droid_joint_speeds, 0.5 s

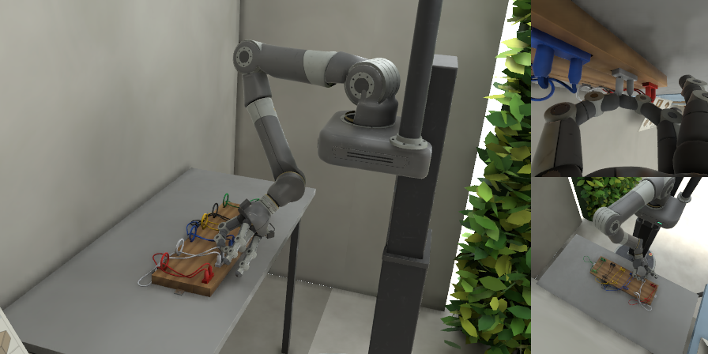R joints 18 83 12 134 -14 -80 -108, 412 168 69, 56 56 -61, -71 71 0, 0, tips 0 -11 158, 30 99 174, 0 7 160, -30 100 174. Torso joints 976. Base. Camera -93 1482 851, 26 -89 -37, -95 -30 6

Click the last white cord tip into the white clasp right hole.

[-0.01, 0.05, -0.01, -0.06, -0.01, 0.00, 0.01, 1.00, 0.000, -0.023, 0.015, 0.000, 0.022, -0.013, 0.000, 0.033, 0.027, 0.000, 0.022, -0.012, 0.000, 0.000, 0.000, 0.000]
